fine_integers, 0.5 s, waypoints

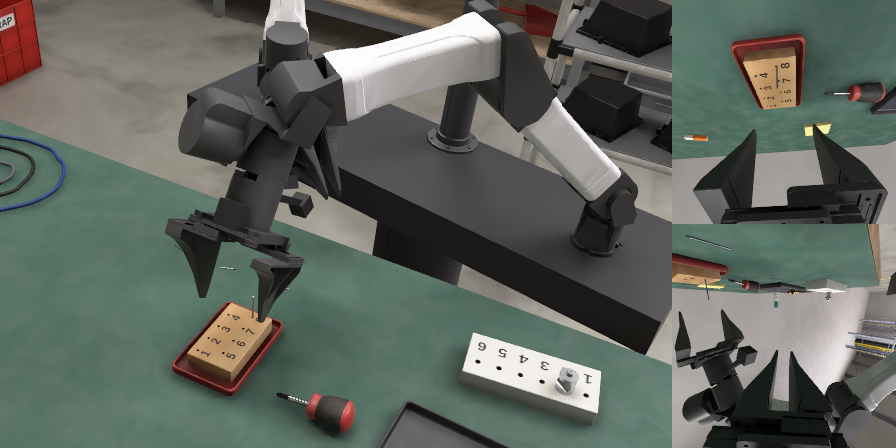R 334 10 129, 48 87 -9, -87 49 9, 16. L 546 36 92, 58 11 -81, -20 98 -1, 75. Camera 1021 466 691, -67 -43 -60, -59 80 9
33416,1000,12862,-8190,15370,8677,1576,54638,3555,9220,-2552,25003,745,7500

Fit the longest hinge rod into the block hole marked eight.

33423,1007,12863,-8197,15399,8676,1576,51996,3787,11050,-2598,25030,895,7500
